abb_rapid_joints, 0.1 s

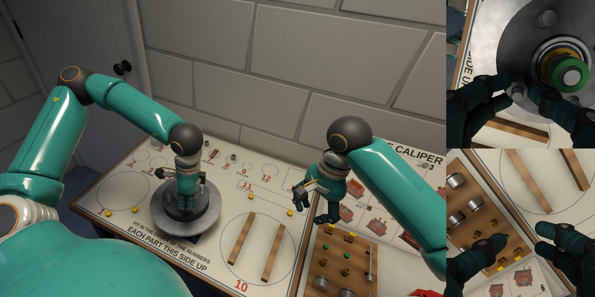R joints 106 86 -46 116 112 -109 5, 424 -267 210, 0 0 -100, 55 84 0, 28, tips 0 -23 145, 12 22 146, -12 22 146. L joints 136 52 -85 123 -69 80 114, 361 33 131, 0 1 -100, 95 30 0, 14, tips 0 15 145, 12 -16 146, -12 -15 146. Torso joints 373. Base. Camera 24 -195 710, 68 28 -67, 42 -91 5
T_ROB_R: MoveAbsJ [106.0,85.6,-46.0,116.1,111.6,-109.3,4.8], vmax, fine, tool0;
T_ROB_R: g_MoveTo 27.9;
T_ROB_R: Set_thumb [0.0,-22.8,145.3];
T_ROB_R: Set_index [11.5,22.5,146.5];
T_ROB_R: Set_middle [-11.5,22.0,146.3];
T_ROB_L: MoveAbsJ [136.4,52.4,-85.1,122.7,-68.9,80.1,114.4], vmax, fine, tool0;
T_ROB_L: g_MoveTo 14.1;
T_ROB_L: Set_thumb [0.0,15.5,145.0];
T_ROB_L: Set_index [11.5,-16.4,146.0];
T_ROB_L: Set_middle [-11.5,-15.1,146.4];
Set_torso [372.9];
Set_base [0.0,0.0,0.0];

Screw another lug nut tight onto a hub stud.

T_ROB_R: g_MoveTo 28.3;
T_ROB_R: Set_thumb [0.0,-22.1,145.4];
T_ROB_R: Set_index [11.5,21.8,145.9];
T_ROB_R: Set_middle [-11.5,21.9,146.2];
T_ROB_L: MoveAbsJ [136.2,52.4,-84.7,122.9,-69.0,80.3,112.7], vmax, fine, tool0;
T_ROB_L: g_MoveTo 0.0;
T_ROB_L: Set_thumb [0.0,8.8,142.3];
T_ROB_L: Set_index [11.5,-11.2,144.0];
T_ROB_L: Set_middle [-11.5,-10.3,144.6];
Set_base [-0.1,0.0,0.0];
